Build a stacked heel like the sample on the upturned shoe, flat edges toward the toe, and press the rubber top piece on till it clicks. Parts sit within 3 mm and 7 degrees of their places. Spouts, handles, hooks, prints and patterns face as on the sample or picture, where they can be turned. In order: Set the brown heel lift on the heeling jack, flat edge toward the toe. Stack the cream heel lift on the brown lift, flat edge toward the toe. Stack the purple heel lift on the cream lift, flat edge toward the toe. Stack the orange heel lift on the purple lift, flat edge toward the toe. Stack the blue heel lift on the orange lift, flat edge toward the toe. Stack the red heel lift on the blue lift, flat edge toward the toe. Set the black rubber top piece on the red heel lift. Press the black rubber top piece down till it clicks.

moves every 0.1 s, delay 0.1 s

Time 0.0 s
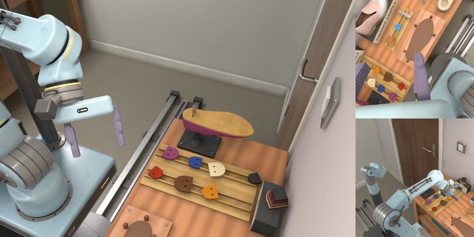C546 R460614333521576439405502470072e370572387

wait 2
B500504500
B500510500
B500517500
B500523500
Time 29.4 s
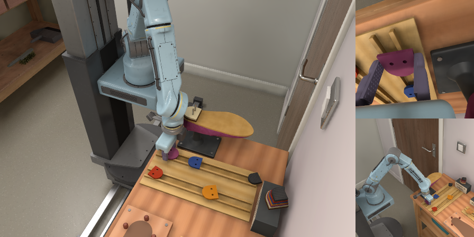C546 R500703409500600500543500590048e484588458

R500484500500500500490
R500470500
R501458501500501500500
R503450501500507500500
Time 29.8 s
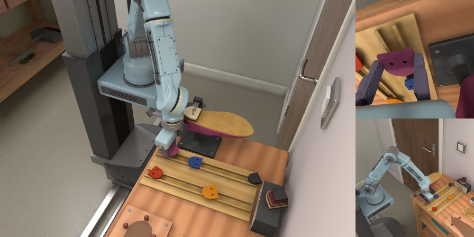C546 R500696409500600500543500590048e482584462

R505448501500515500500
R509448502501525500500
R512449503501535500500
R514457501500543500500
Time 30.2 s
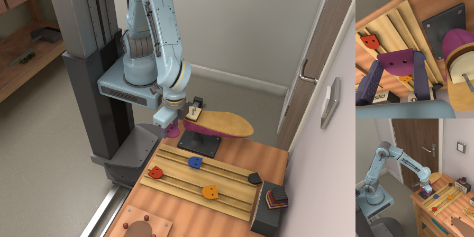C546 R502674410500600500562500579048e481577474

R514467500500548500500
R513482500501550500500
R511493499501550500500
R509499499501550500500
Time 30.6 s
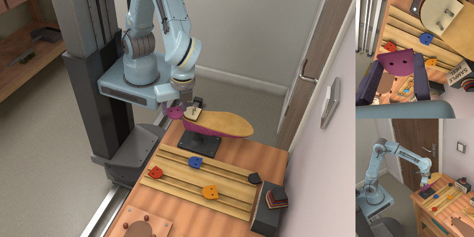C546 R507659410500600500598500520048e484574481

R507500499500551501500
R505500500500551501500
R503500501500550500500
R501500502500549500500
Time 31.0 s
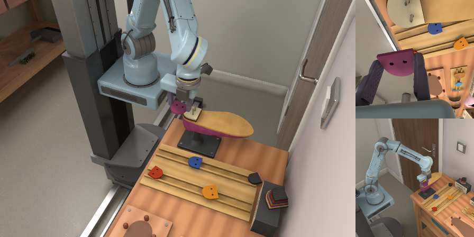C546 R511658410500600500585500447048e489575482

R500500504501551500500
R500501505501550500500
R499501507500549500500
R498502508500546500500
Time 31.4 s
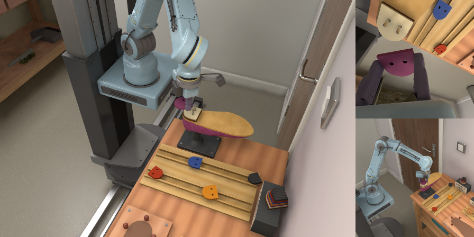C546 R511659411500600500527500404048e493576485

R498504508500538500500e503498507
R499508506500528500500e502500503
R500510505500517500500
R500507502500508500500
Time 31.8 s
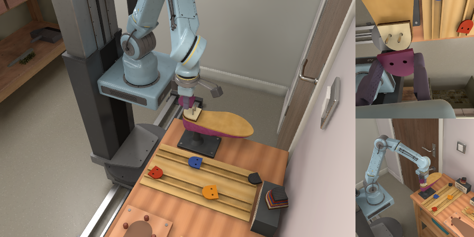C546 R510660414500600500470500405048e495575488

hold
R500500500
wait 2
R505501500
R509503500
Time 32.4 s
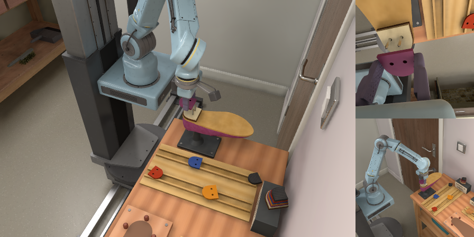C546 R510662415500600500463500407048e496576488

R511505500
R508506500500501500500
R504504500
hold
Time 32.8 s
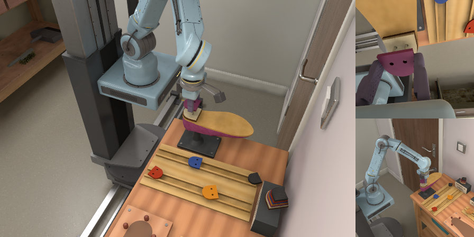C546 R514664415500600500463500407048e498577487

hold
hold
R500501500
R500502500
R500503500
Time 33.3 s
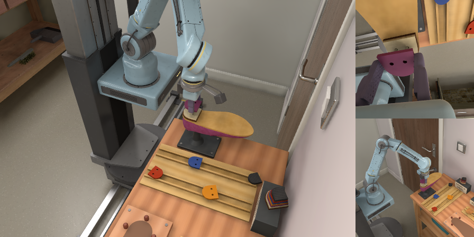C546 R514665415500600500462500407048e499577487

R500504500
R500505500
R500506500
R500506500
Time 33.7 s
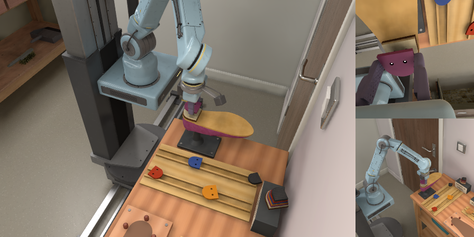C546 R514667415500600500462500407048e499577486

R500506500
R500505500
R500505500
R500505501
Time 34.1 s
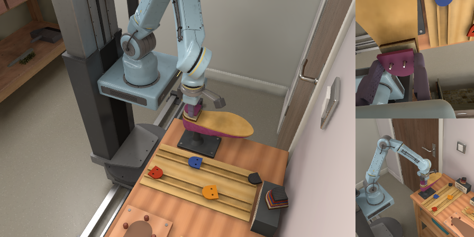C546 R514669415500600500462500407048e500578486

R500505501
R500506500
R500506500
hold
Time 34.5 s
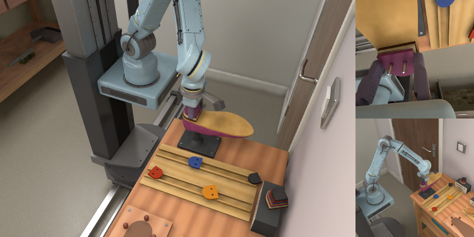C546 R514671415500600500462500407048e501579485

R500500500
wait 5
R500500500500500500510
R500500500500499500507
hold
hold
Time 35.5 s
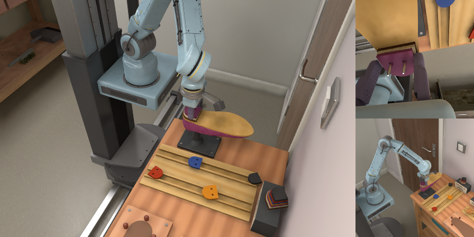C546 R514672415500600500463500407055e501579485

R500498500
R500492499
R499482499499500498500
R499468499497500492500
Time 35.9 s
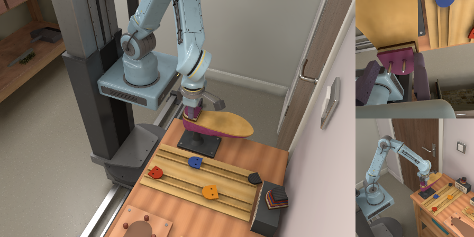C546 R514670415500600500463500407055e501578485

R500459500495500487500
R501463498493500482500
R503474494492499479500
R506487482493496478500
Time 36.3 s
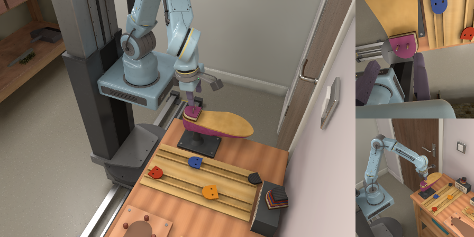C546 R515655414518598493463500407055e489572491

R510496469493492478500
R513503456493489478500
R515508450493488478500
R516517449495488478500
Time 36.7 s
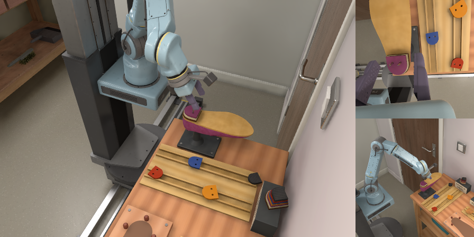C546 R518652402549586487473501404055e485574483

R515525454496488480500
R513531457497489484500
R512535460499490488500
R513538463500490492500
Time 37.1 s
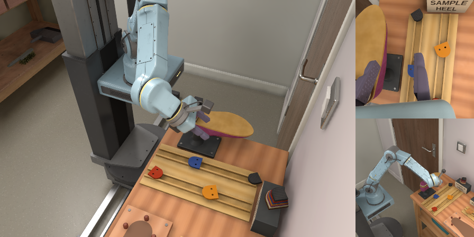C546 R524662382573568493490500400055e485588458

R512540464500491495500
R511543466500491498500
R510545470500492499500
R507544480500495500500
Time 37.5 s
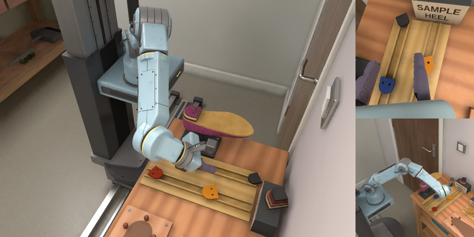C546 R529678366579562504505500400055e486610438

R504540489500497500500
R502529495
R501517499
R500507501
